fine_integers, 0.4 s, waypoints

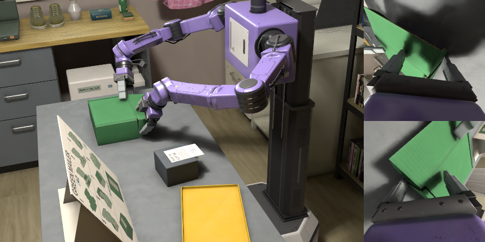R 579 -101 68, 12 63 -77, 37 69 62, 94. L 553 89 62, 35 -55 -76, 6 82 -57, 94. Base. Camera 808 1725 923, -21 -86 -47, -96 27 -5
57883,-10057,6796,-6247,-28776,-10621,9400,55294,8921,6231,-775,26508,-8462,9400,0,0,0

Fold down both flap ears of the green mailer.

57947,-10154,6718,-6282,-28864,-10376,9400,55444,8830,5464,-930,26417,-9498,9400,-6,0,3
